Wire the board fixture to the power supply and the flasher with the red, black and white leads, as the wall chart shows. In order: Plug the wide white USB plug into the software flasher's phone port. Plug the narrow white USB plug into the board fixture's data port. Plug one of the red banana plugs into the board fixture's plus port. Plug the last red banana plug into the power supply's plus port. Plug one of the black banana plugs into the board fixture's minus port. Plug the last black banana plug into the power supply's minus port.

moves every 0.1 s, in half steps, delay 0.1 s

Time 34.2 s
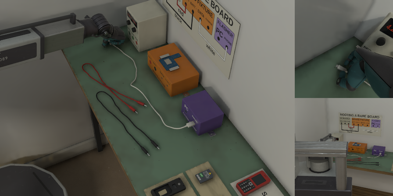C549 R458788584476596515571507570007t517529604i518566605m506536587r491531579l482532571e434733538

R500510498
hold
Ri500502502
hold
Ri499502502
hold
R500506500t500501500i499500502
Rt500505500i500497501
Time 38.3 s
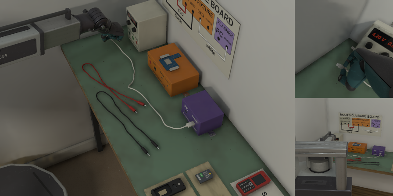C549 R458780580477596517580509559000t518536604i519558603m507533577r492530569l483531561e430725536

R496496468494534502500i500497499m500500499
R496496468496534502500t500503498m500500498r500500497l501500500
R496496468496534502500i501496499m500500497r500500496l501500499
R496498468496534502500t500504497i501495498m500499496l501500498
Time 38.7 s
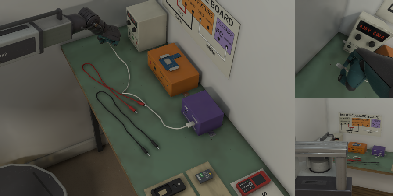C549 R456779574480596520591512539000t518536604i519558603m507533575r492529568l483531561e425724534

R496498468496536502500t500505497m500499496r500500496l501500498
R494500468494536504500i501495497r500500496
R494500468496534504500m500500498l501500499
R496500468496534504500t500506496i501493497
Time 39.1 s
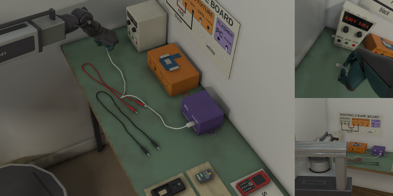C549 R455778567483596522598515512000t518536604i519558603m507532571r492529565l483531558e419723532

R496500468496534504500i501494497
R494500468496534504500t500507496
R494502468496534506500
R494502468498534506500
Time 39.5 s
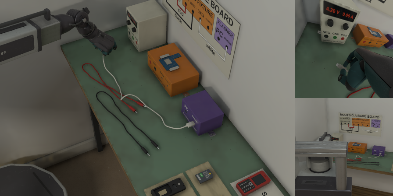C549 R453778560486596525597518486000t518536605i519557603m507532570r492529564l483531557e415722531

R494502468498536504500
R494502468498536504500t500506496
R494502468498534506500t500507495
R494502468498534506500
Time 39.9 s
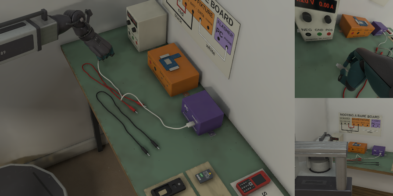C549 R452779553490595528589522460000t518536605i519557603m507533570r492529564l483531557e413721529

R496504470498534506500
R496504470498534506500
R494504470500534504500t500506496
R494506470500534504500t500507495
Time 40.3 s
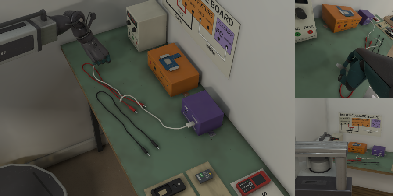C549 R450779545495595531572525436000t518536605i519557603m507533570r492529564l483531557e412721528

R496508472500534506500t500506496
R496510476500534506500i500496498
R497510482500526504500t500503497i500498499m500500501l500500501
R499508488500518502500m500500503r499500501l501500503
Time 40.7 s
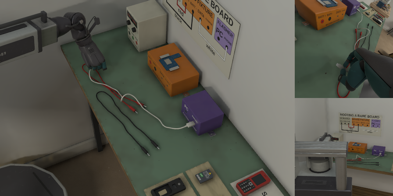C549 R449781541499594533555528422000t518536605i519557603m507532570r492529564l483531557e413722527

R502508494500512502500m500500504r499500502l501500504
R502506498500508502500m500501504l501500504
R502504500
Rm500501502r500501500l501500503
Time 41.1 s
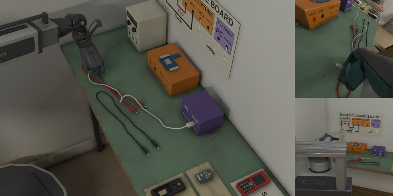C549 R449783539501594533548529417000t518536604i519558603m507533575r492529568l483531560e414723527

R502502500500500500500
hold
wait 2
R502512496498500498500
R503522492494500496500
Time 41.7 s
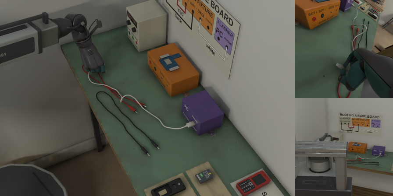C549 R449784539501594533548528417000t518536604i519558603m507533576r492530569l483530561e414724527

R504522496488500495500
R502516500485500491500
R500512500487500491500
R500506500489500493500t500502498r500500499
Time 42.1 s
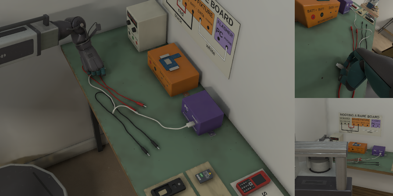C549 R449788538507597524550518415000t518536604i519558604m507533576r492530569l483530561e412729530

R502502500492500495500t500501500i500499500r500500499l500500501
R502502500494500496500t500499500i500501500r499500500l500500499
R502502500494500498500r499500500l501500500
R502502502492500497500t500499500r500500499l501500500
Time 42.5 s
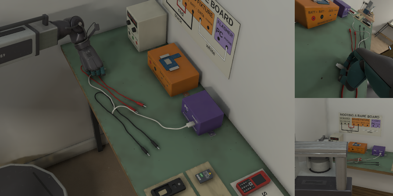C549 R449788538509598518550511414000t518536604i519559604m507534576r492530569l482530561e411730533

R502506502492500495500t500498500i500501500r501500500
R502510500494500496500t500497501i500503501
R502510500496500498500i499503501
R502510500t500498500
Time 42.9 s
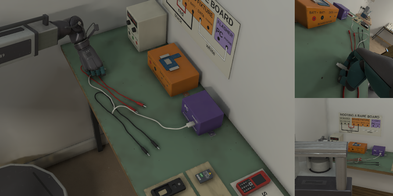C549 R449789538512598514550506414000t518534604i519560603m507534576r493530569l483530561e410732535

hold
Rt500498501i499503502
hold
hold
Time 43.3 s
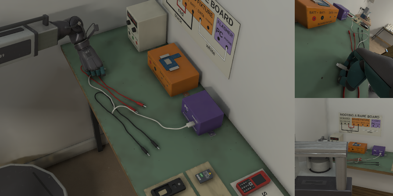C549 R449789538513598513551505414000t518533603i519560603m507534576r493530569l483530561e410732535

Rt499500501i499501502m499503511r499501509l499502510
Rt499504501i500497501
hold
Rt500501501i500499501
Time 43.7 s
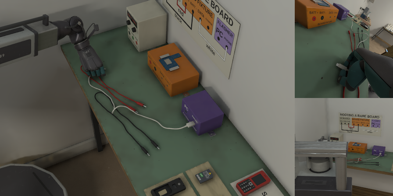C549 R449789538513598513551505414000t518534604i519558603m506536586r492531578l482532570e410732535

Rt500502499i500499500r500500499l501500500
Rt500504498i501497498m500499496r500499497l501500497
Rt500506497i501495497m500498496r500499496l502499496
R502502500t500505498i501495498m500498496r500499496l502499496
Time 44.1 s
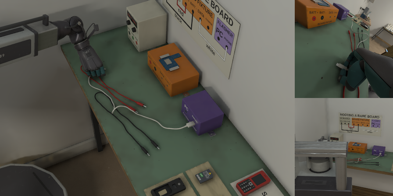C549 R449789538513598513550505414000t518535603i519558603m506536585r492531577l482532569e410732535

R502496500t500505498i501494498m500498496r500499496l502499496
R502490500m500498496r500499496l501499496
R500482500t500503499i501495498m500499496r500499496l501499496
R500476500t500501499i500497498m501499496r500499496
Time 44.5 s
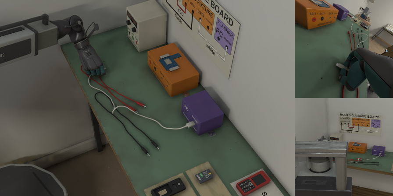C549 R449787538512598513551505414000t518536604i519559604m506533580r492529573l484530563e410731535

R502474502m501499496r500499496l500501499
R502478502m500500497r500500497
R502484500m500500499
R502488500
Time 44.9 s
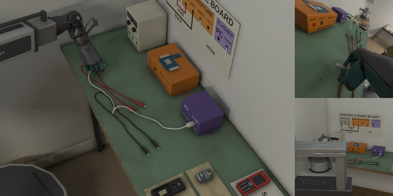C549 R449782538512598513550505414000t518536604i519559604m507533575r492529569l483531561e409727535

hold
R502498500
hold
hold
hold
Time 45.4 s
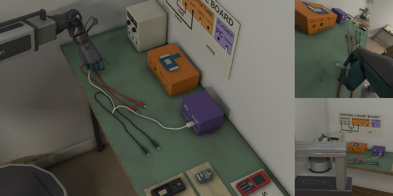C549 R449781538512598513551505414000t518536604i519559604m507533576r492529569l483531561e409725535

R519482489500502500500
R538464477502504498500
R558464466502504498500
R571468459502504498500l500500501
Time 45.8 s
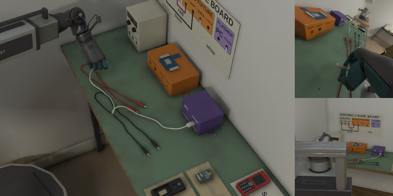C549 R455776534513598514549506413000t518536604i519559604m507533576r492529569l483531561e413722533

R577478456502504496500i501496498
R579488456502504496500i501495498r500500498
R581496458500504496500t499503498i501494497m500500498r500500497l501500499
R583502458500504496500m500500497r500500496l501500498
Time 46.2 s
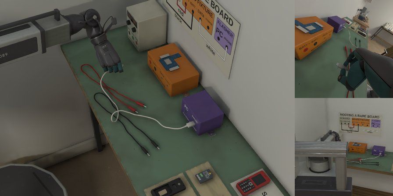C549 R474771523516598514546506411000t518536604i519559604m507533575r492529569l483531561e430718524

R583508460502504496500t500504498m500500496l501500497
R583514462502504496500t500505497i501493496m500500496r500500496
R584520468502504496500
R580524476500504496500r499500497l500500499
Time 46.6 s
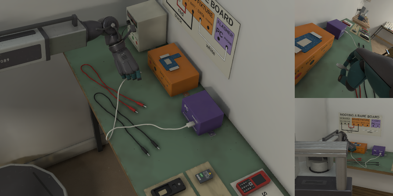C549 R490773515518597515544506410000t518536604i519559604m507533571r492529565l483531558e442720519

R565526487
R546526497500502498500
R528520502502502498500
R516514505t500503498i501494497
